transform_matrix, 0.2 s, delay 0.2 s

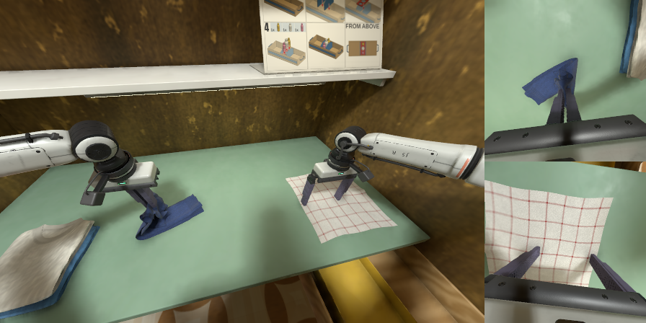R 491 -366 125, 0 0 -100, -3 100 0, 128. L 504 219 203, 21 1 -98, -2 100 0, 6. Base. Camera 155 -13 613, 77 -12 -62, -15 -99 0
right matrix: -1.000 -0.028 0.002 0.491 -0.028 1.000 0.003 -0.366 -0.002 0.003 -1.000 0.125; gripper: 0.128
left matrix: -0.978 -0.019 0.207 0.504 -0.018 1.000 0.007 0.219 -0.207 0.003 -0.978 0.203; gripper: 0.006
base: 0.000 0.000 0.000

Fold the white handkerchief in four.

right matrix: -1.000 -0.028 0.000 0.482 -0.028 1.000 0.006 -0.312 -0.001 0.006 -1.000 0.124
left matrix: -0.907 -0.375 0.190 0.531 -0.368 0.927 0.075 0.149 -0.204 -0.002 -0.979 0.191; gripper: 0.004
